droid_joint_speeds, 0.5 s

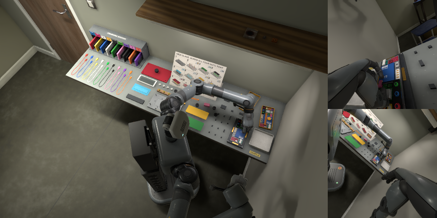R joints 95 142 -62 125 -44 91 144, 276 -317 1180, -4 -24 -97, 65 73 -21, 96, tips 17 -13 122, 29 106 123, 6 107 125, -18 107 121. L joints 50 46 -44 88 106 -75 -64, 563 86 833, -3 -14 -99, 21 97 -14, 13, tips 17 -26 108, 26 -67 109, 6 -44 75, -13 -40 66. Torso joints 579. Base. Camera 14 -427 2304, 2 48 -88, 98 -20 -8

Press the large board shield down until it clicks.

[-0.01, -0.02, 0.00, -0.01, -0.01, -0.01, 0.00, 0.00, 0.000, 0.000, 0.000, 0.000, 0.000, 0.000, 0.000, 0.000, 0.000, 0.000, 0.000, 0.000, -0.03, -0.06, -0.03, -0.08, -0.03, 0.02, -0.07, 0.86, 0.000, 0.000, 0.000, 0.000, 0.000, 0.000, 0.000, 0.000, 0.000, 0.000, 0.000, 0.000, -0.001, 0.000, 0.000, 0.002]
